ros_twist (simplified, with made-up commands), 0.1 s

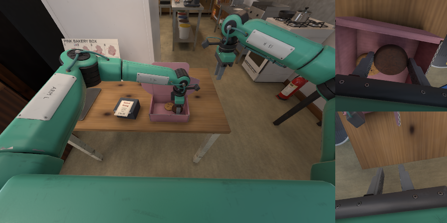R 634 -244 249, -1 -5 -100, 100 -1 -1, 30. L 573 -53 60, 0 0 -100, -100 0 -1, 69. Base. Camera 132 0 576, 62 1 -78, 2 -100 0

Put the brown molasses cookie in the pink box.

right_twist: {linear: {x: 0.000, y: 0.000, z: 0.000}, angular: {x: 0.00, y: 0.00, z: 0.00}}
right_gripper: {position: 0.030}
left_twist: {linear: {x: -0.004, y: -0.001, z: -0.087}, angular: {x: 0.00, y: 0.00, z: 0.00}}
left_gripper: {position: 0.067}
cmd_vel: {linear: {x: 0.000, y: 0.000}, angular: {z: 0.00}}
